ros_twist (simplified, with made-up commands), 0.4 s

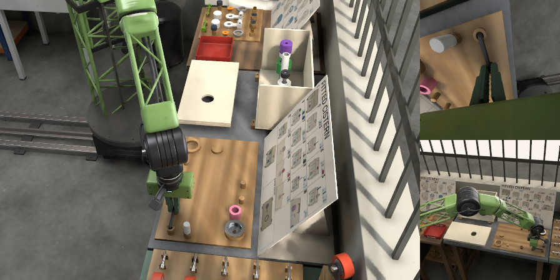R 1048 -361 826, 0 0 -100, -68 -73 0, 6. Base. Camera 1702 -682 1819, -58 39 -71, 58 82 -2

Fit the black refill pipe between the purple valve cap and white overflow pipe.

twist: {linear: {x: -0.001, y: 0.002, z: 0.035}, angular: {x: 0.00, y: 0.00, z: 0.00}}
gripper: {position: 0.000}
cmd_vel: {linear: {x: 0.000, y: 0.000}, angular: {z: 0.000}}
